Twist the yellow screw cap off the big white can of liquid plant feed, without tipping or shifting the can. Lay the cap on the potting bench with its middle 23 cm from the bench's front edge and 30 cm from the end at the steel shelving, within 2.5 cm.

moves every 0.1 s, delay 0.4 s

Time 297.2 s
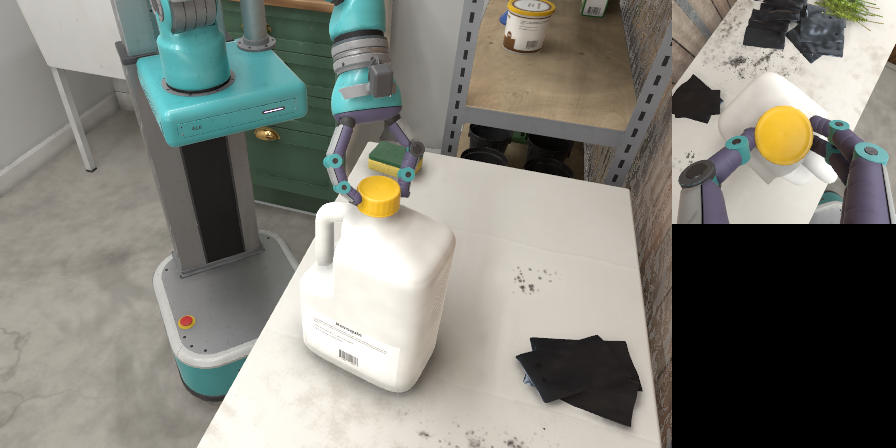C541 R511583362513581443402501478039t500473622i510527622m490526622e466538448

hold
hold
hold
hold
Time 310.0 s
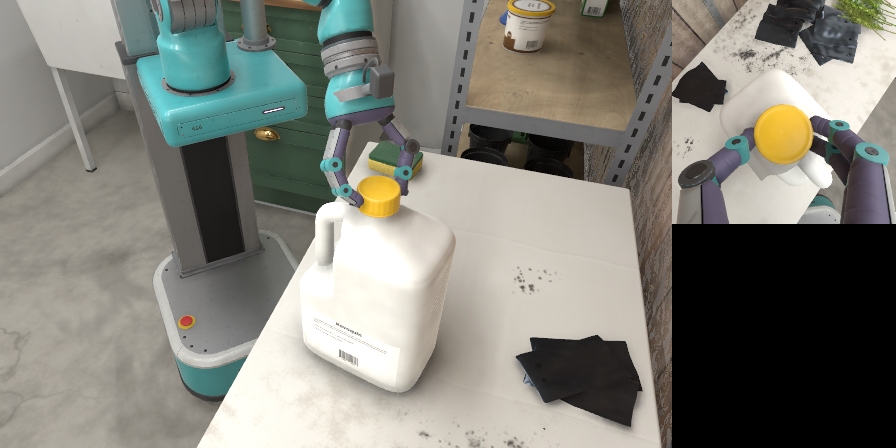C541 R511584362520582446406500466039t500472622i510526622m490525622e464537448

hold
hold
hold
hold
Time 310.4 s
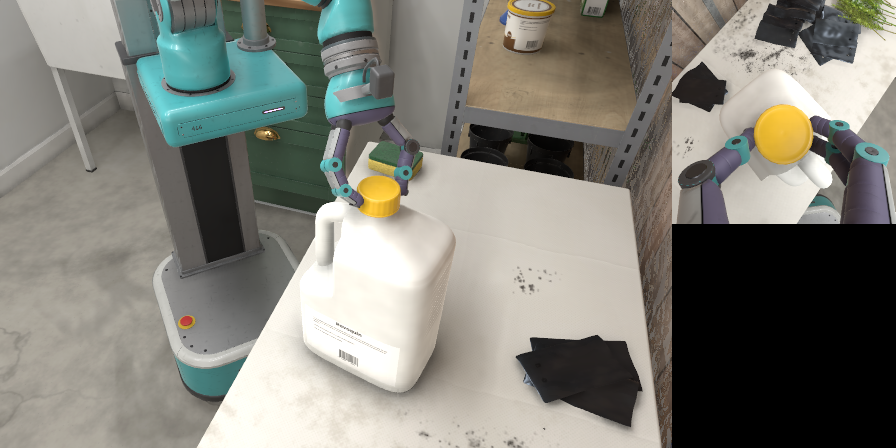C541 R511584362520582446406500466039t500472622i510526622m490525622e464537448

hold
hold
hold
hold
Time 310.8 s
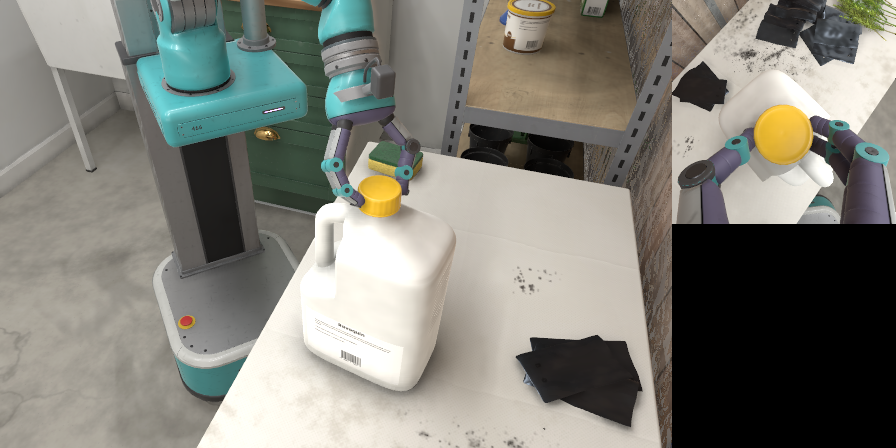C541 R511584362520582446406500465039t500472622i510526622m490525622e464537448

hold
R498508497500500500500t500531487i500478493m500484497
R498506497500504500500t500516496i500490498m500492499
R497504496501508500500t500501500i500501500m500501500
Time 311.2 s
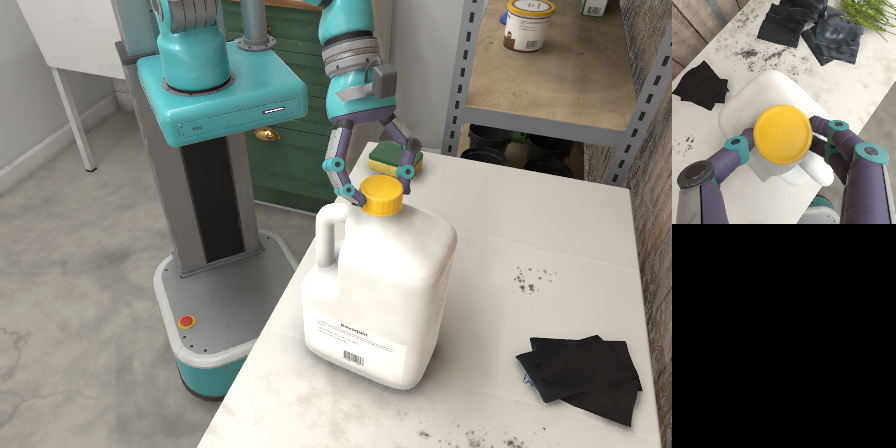C541 R512584363521582446407500464039t500472621i510526622m490525622e464536448

R497501496501507500500t500499500i500502500m500502500
R497498497500504500500t500499500i500504500m500504500
R498497497500502501500t500499500i500505500m500505500
R499498498t500496500i500510500m500511500
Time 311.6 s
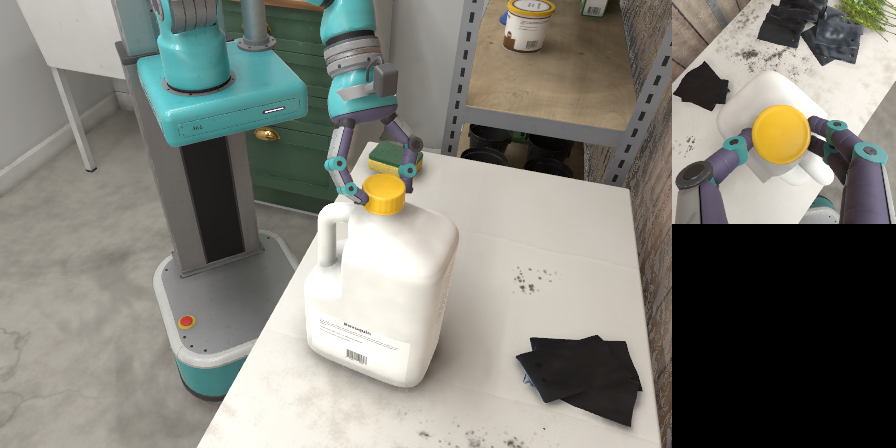C541 R512584363520581445406500466040t500470621i510525622m490524622e464536448

Rt500488500i500516501m500517501
Rt500487500i500514501m500515501
Rt500491500
Rt500499500i500504500m500505500
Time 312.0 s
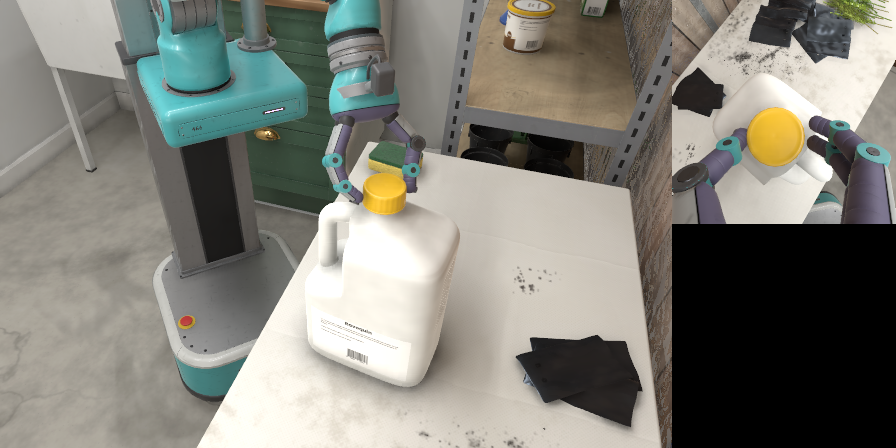C541 R511583363516582445404500472049t500464622i510528622m490527622e465537448

Ri500502500
hold
hold
R502501501t500501500
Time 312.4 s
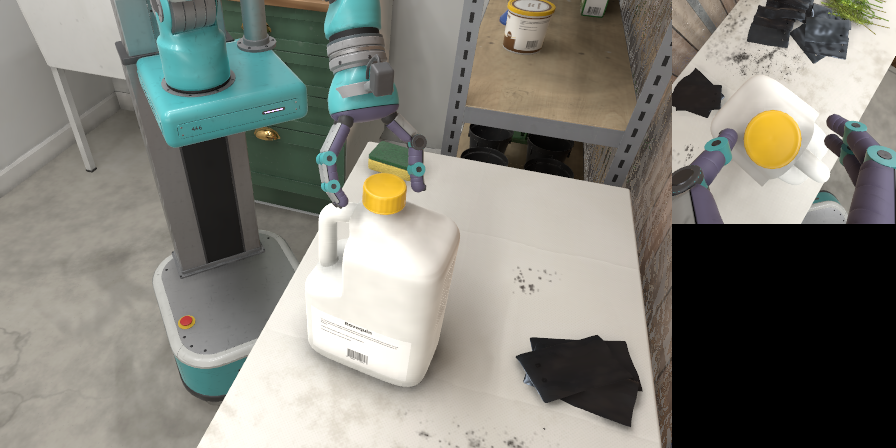C541 R511583362515582445404500473077t500452622i510543623m490543623e465538448

hold
hold
hold
hold
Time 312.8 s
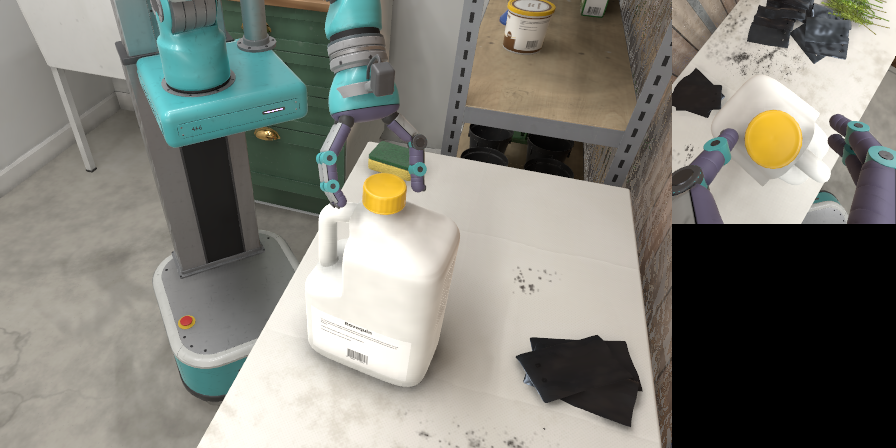C541 R511583362515582445404500473076t500454622i510544623m490545623e465538448

hold
hold
hold
hold
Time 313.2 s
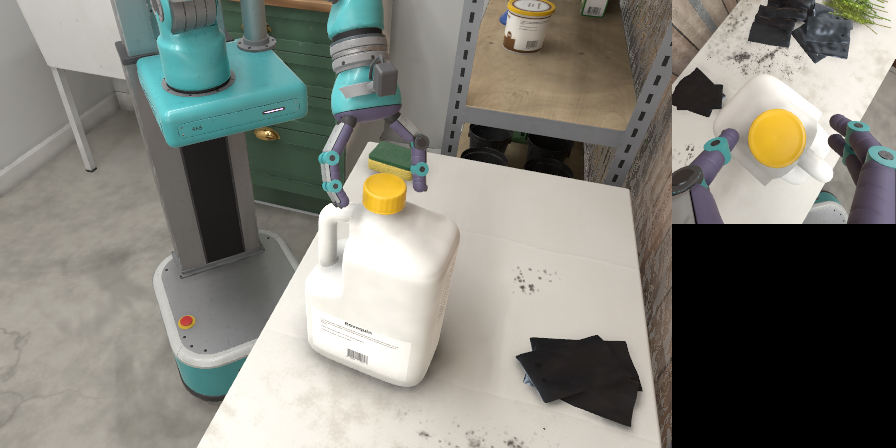C541 R512583363515582445404500473076t500454622i510544623m490545623e466538448

hold
hold
hold
hold
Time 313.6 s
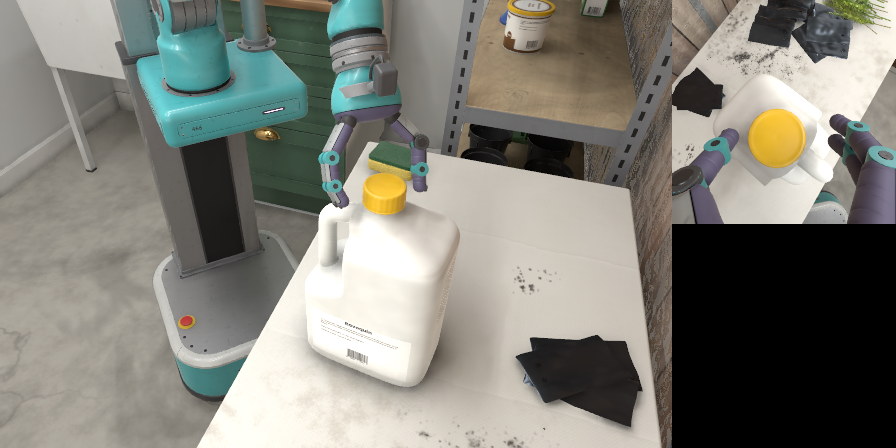C541 R512583363515582445404500473076t500454622i510544623m490545623e466538448

hold
hold
hold
hold
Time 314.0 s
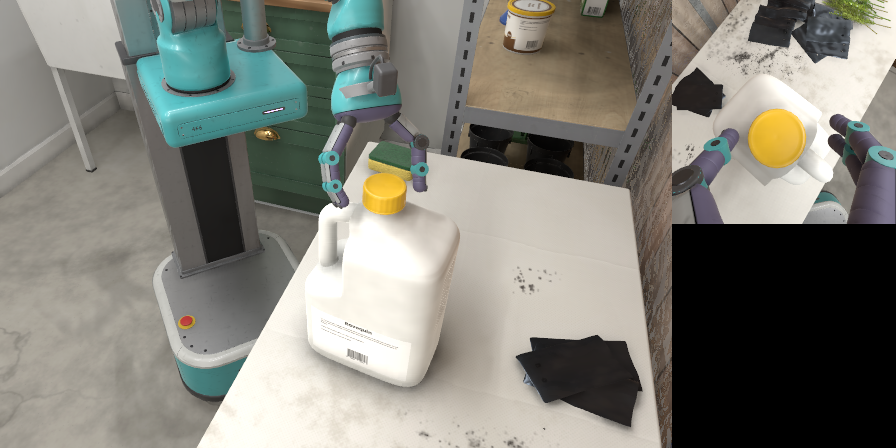C541 R512583363515582445404500473076t500454622i510544623m490545623e466538448

hold
hold
hold
hold
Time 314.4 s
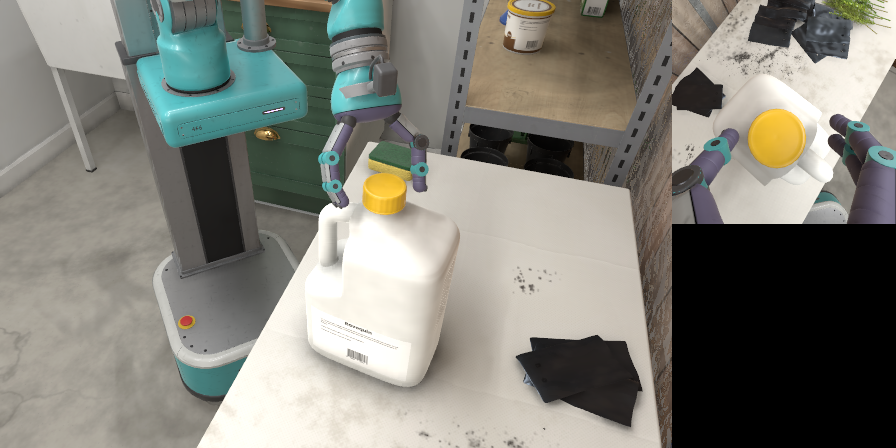C541 R512583363515582445404500473076t500454622i510544623m490545623e466538448

hold
hold
hold
hold
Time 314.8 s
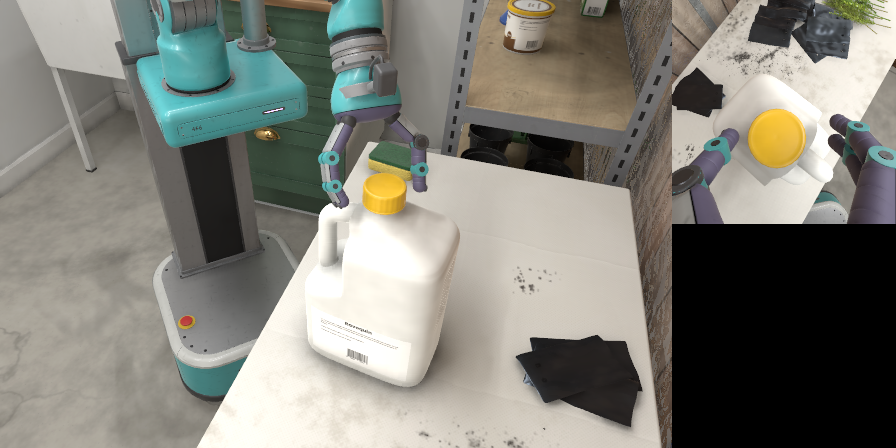C541 R512583363515582445404500473076t500454622i510544623m490545623e466538448

hold
hold
hold
hold
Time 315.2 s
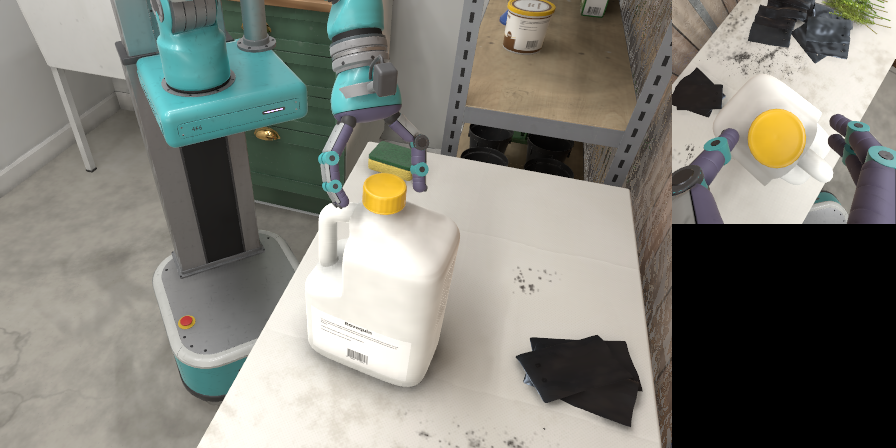C541 R512583363515582445404500473076t500454622i510544623m490545623e466538448

hold
hold
hold
hold
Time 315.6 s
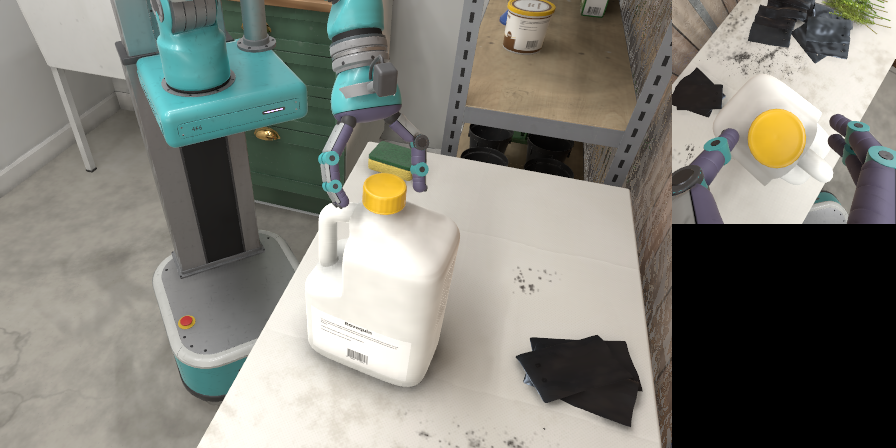C541 R512583363515582445404500473076t500454622i510544623m490545623e466538448

hold
hold
hold
hold
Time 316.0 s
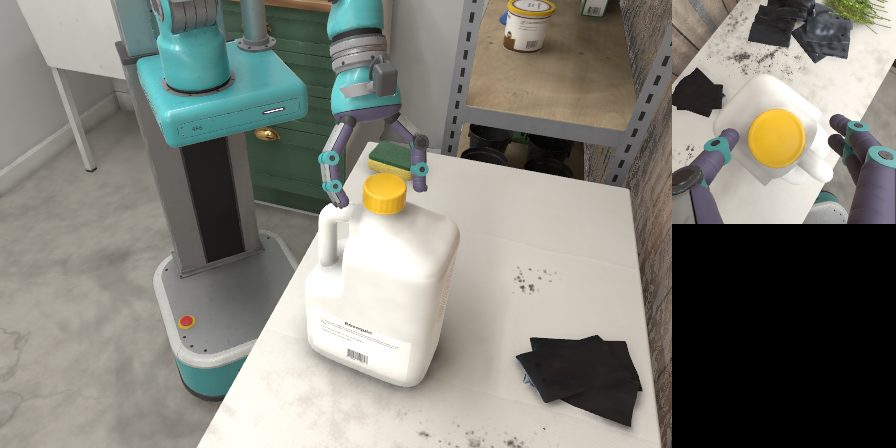C541 R512583363515582445404500473076t500454622i510544623m490545623e466538448

hold
hold
hold
hold
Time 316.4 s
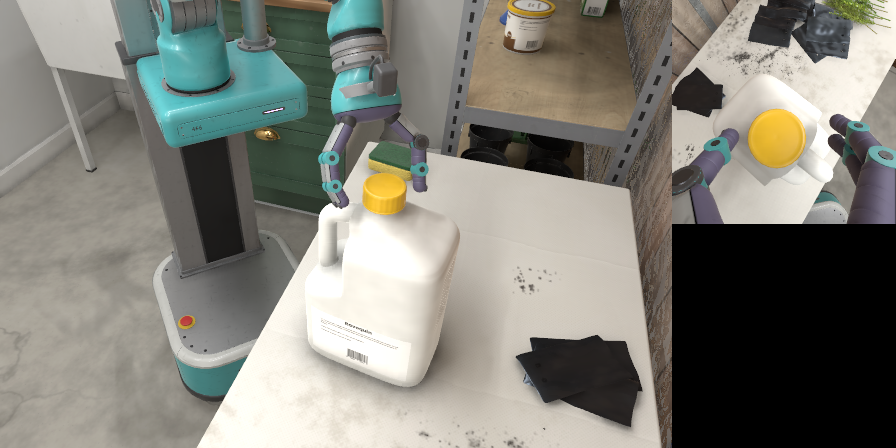C541 R512583363515582445404500473076t500454622i510544623m490545623e466538448

hold
hold
hold
hold
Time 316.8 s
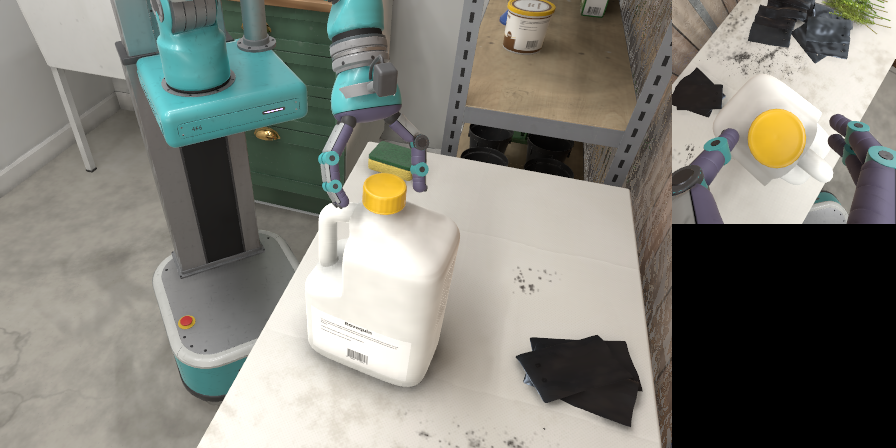C541 R512583363515582445404500473076t500454622i510544623m490545623e466538448

hold
hold
hold
hold
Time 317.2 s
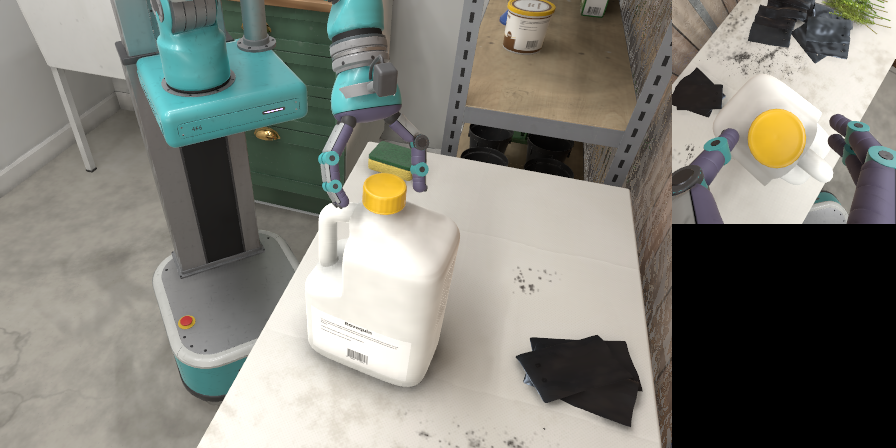C541 R512583363515582445404500473076t500454622i510544623m490545623e466538448

hold
hold
hold
hold
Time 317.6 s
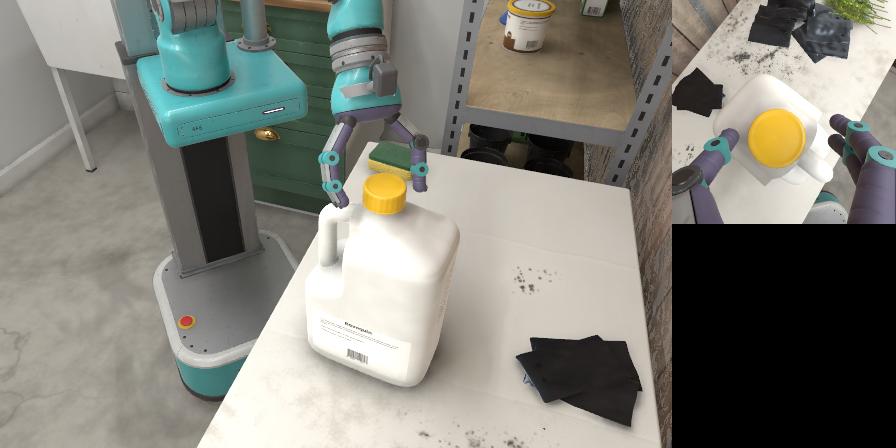C541 R512583363515582445404500473076t500454622i510544623m490545623e466538448

hold
hold
hold
hold
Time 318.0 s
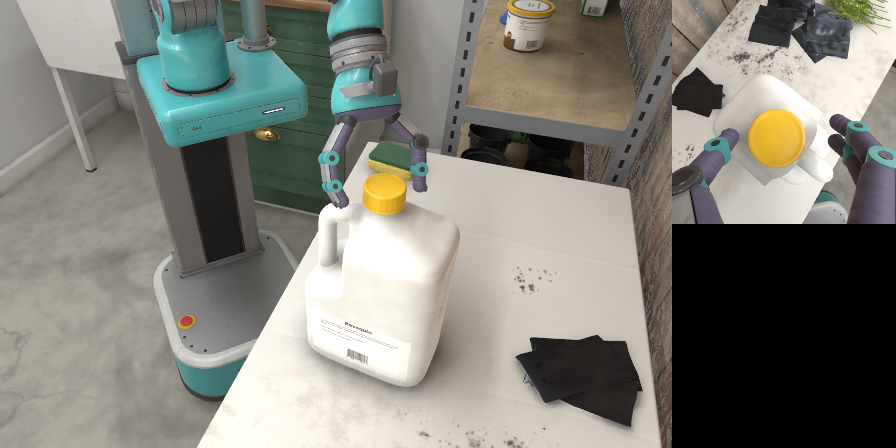C541 R512583363515582445404500473076t500454622i510544623m490545623e466538448

hold
hold
hold
hold
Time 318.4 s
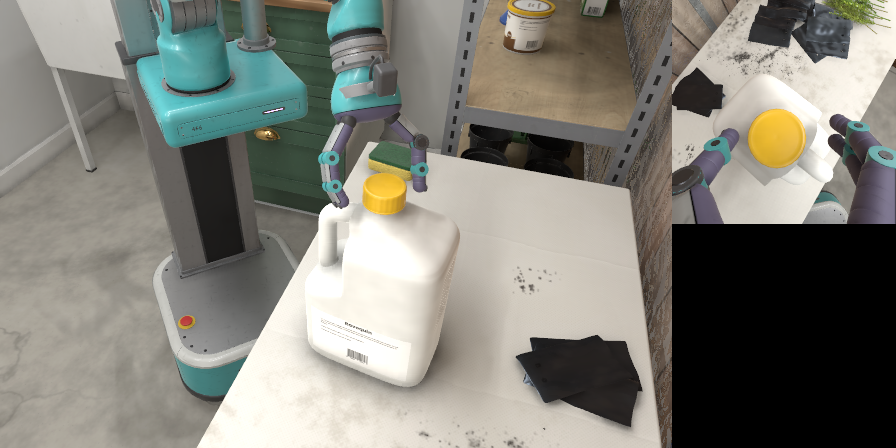C541 R512583363515582445404500473076t500454622i510544623m490545623e466538448

hold
hold
hold
hold
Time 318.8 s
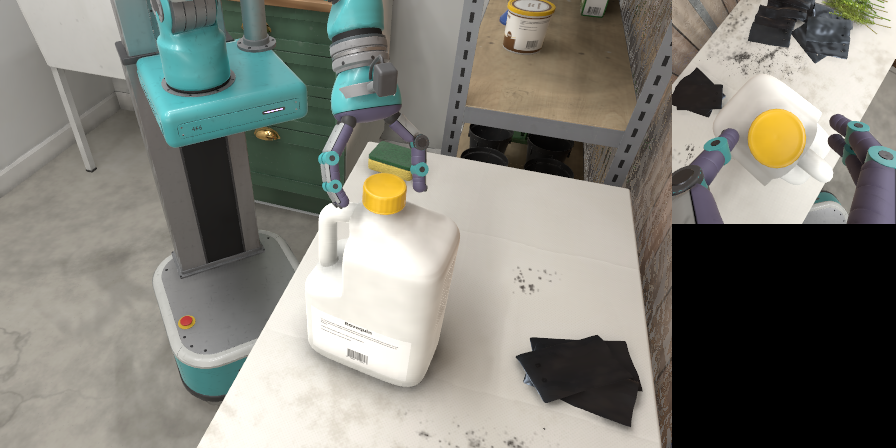C541 R512583363515582445404500473076t500454622i510544623m490545623e466538448

hold
hold
hold
hold
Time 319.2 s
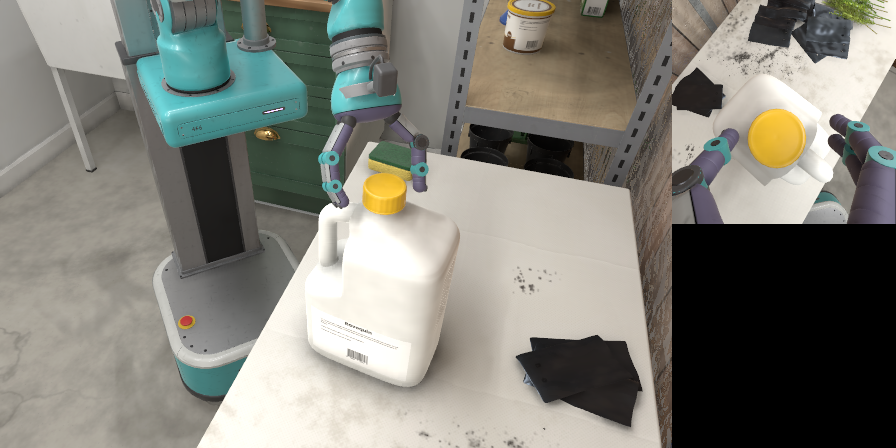C541 R512583363515582445404500473076t500454622i510544623m490545623e466538448

hold
hold
hold
hold
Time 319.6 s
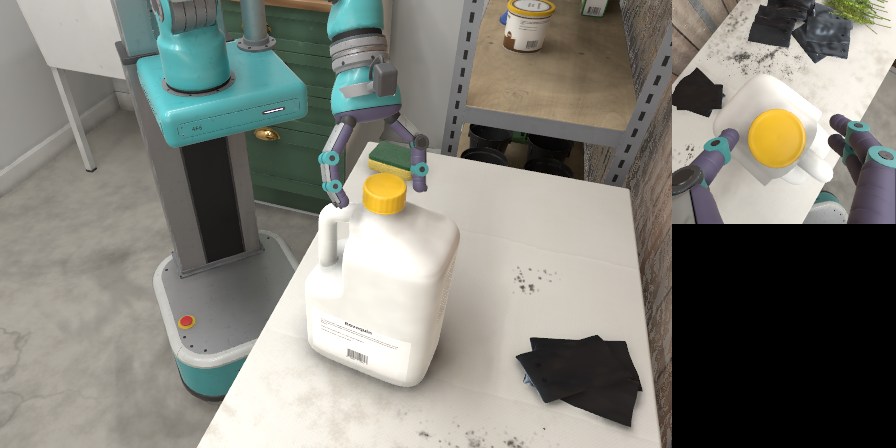C541 R512583363515582445404500473076t500454622i510544623m490545623e466538448

hold
hold
hold
hold
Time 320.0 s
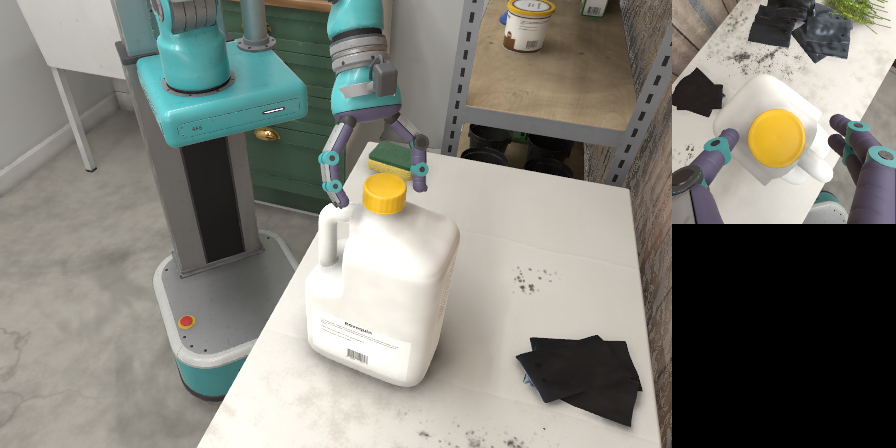C541 R512583363515582445404500473076t500454622i510544623m490545623e466538448

hold
hold
hold
hold
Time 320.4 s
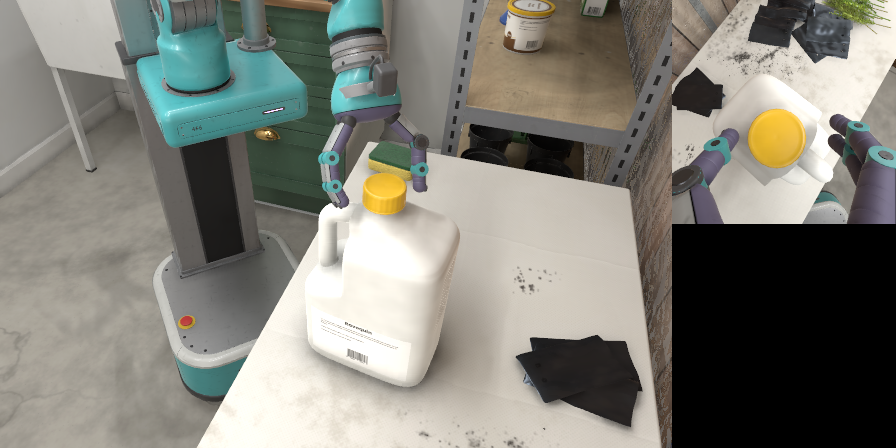C541 R512583363515582445404500473076t500454622i510544623m490545623e466538448

hold
hold
hold
hold
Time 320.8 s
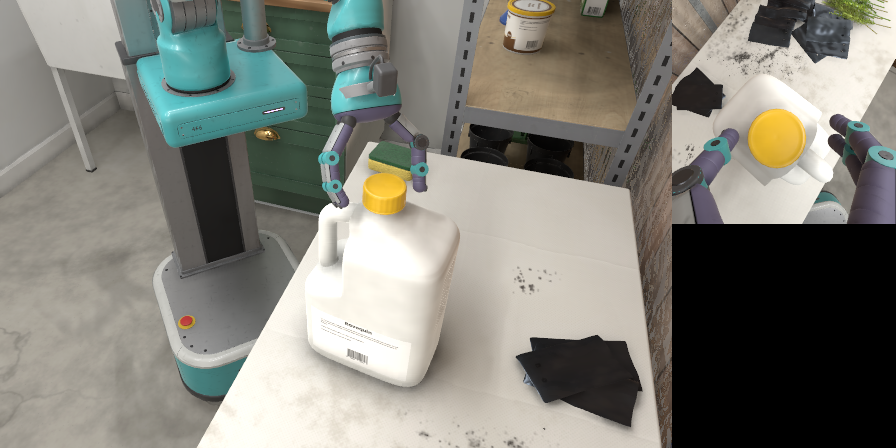C541 R512583363515582445404500473076t500454622i510544623m490545623e466538448

hold
hold
hold
hold
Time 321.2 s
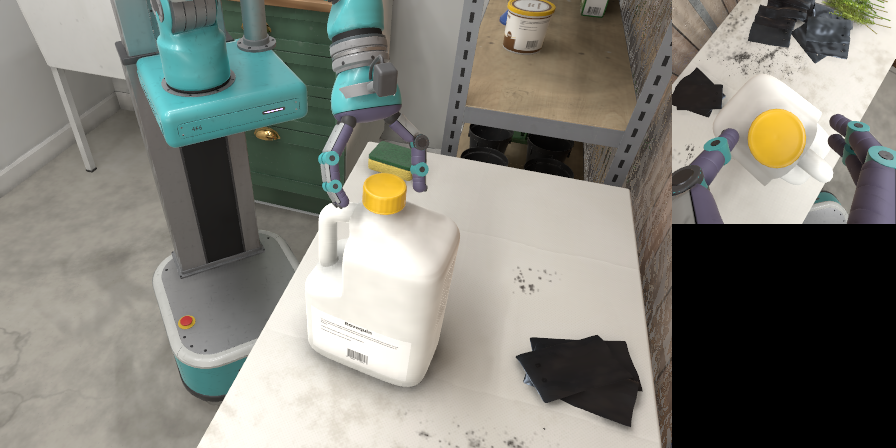C541 R512583363515582445404500473076t500454622i510544623m490545623e466538448

hold
hold
hold
hold
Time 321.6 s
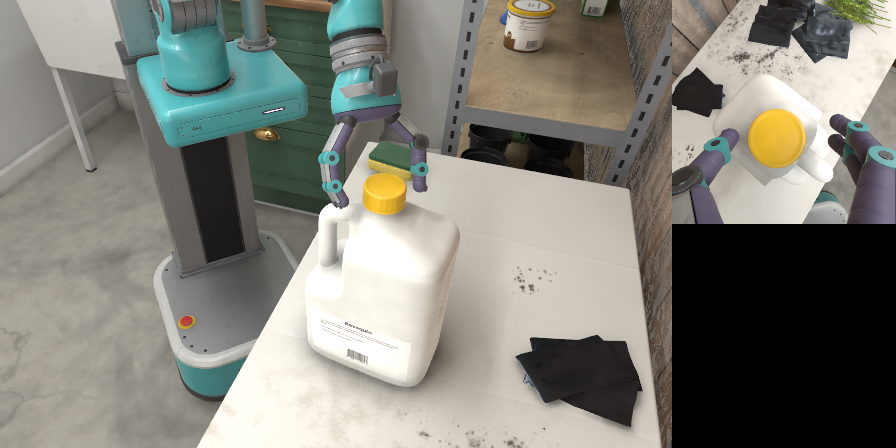C541 R512583363515582445404500473076t500454622i510544623m490545623e466538448

hold
hold
hold
hold
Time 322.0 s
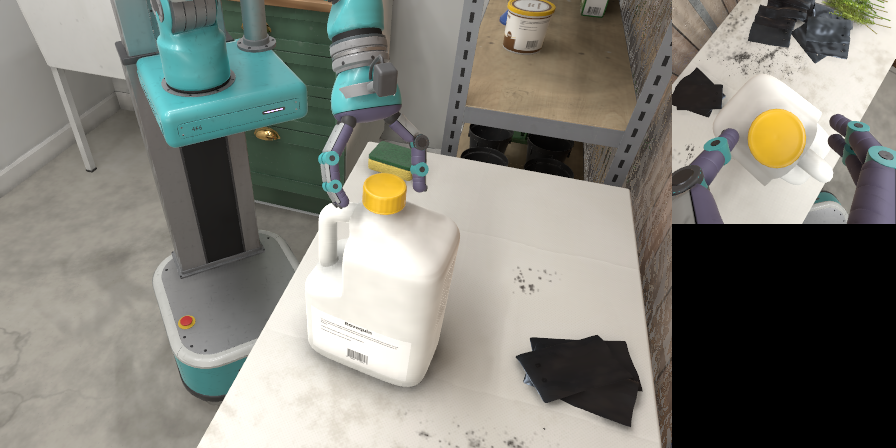C541 R512583363515582445404500473076t500454622i510544623m490545623e466538448

hold
hold
hold
hold
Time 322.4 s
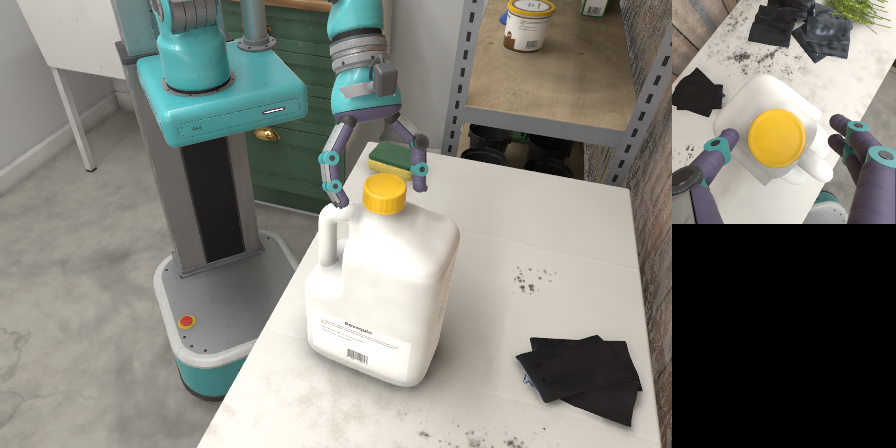C541 R512583363515582445404500473076t500454622i510544623m490545623e466538448

hold
hold
hold
hold
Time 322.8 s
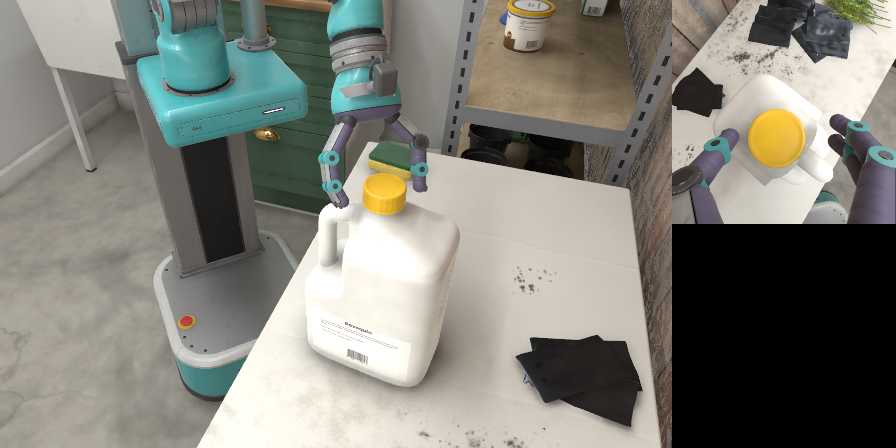C541 R512583363515582445404500473076t500454622i510544623m490545623e466538448

hold
hold
hold
hold
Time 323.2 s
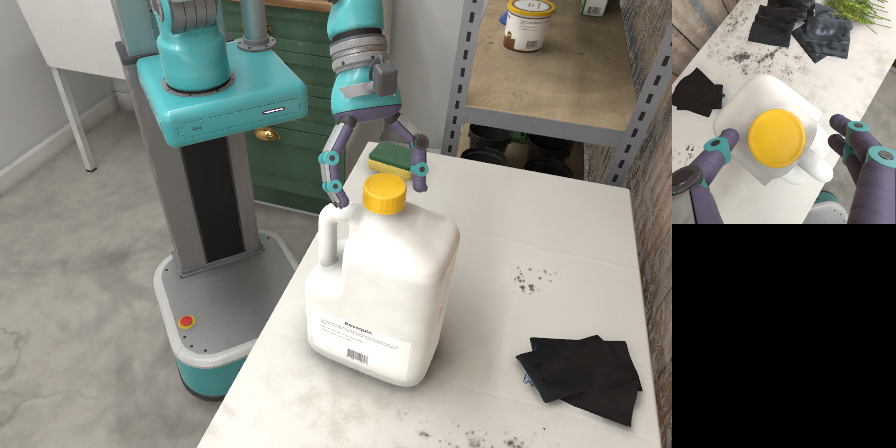C541 R512583363515582445404500473076t500454622i510544623m490545623e466538448

hold
hold
hold
hold
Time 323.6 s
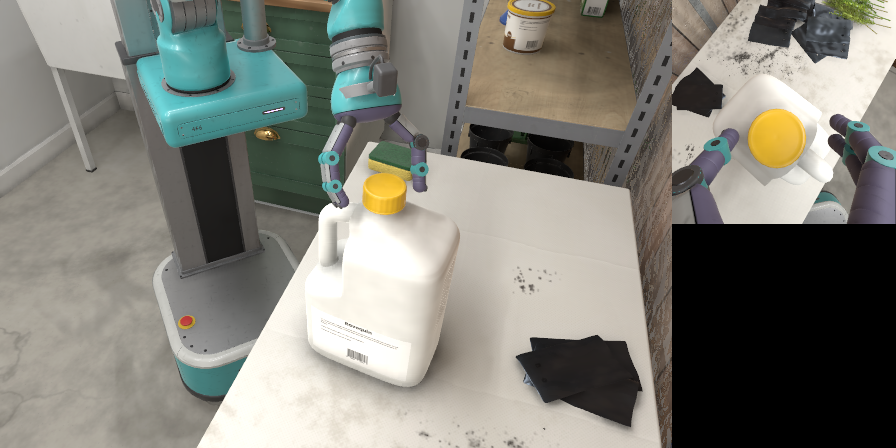C541 R512583363515582445404500473076t500454622i510544623m490545623e466538448

hold
hold
hold
hold
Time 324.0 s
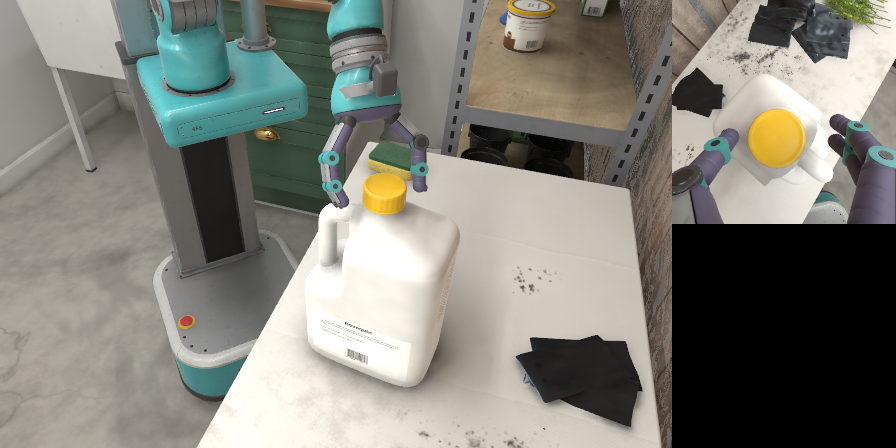C541 R512583363515582445404500473076t500454622i510544623m490545623e466538448

hold
hold
hold
hold
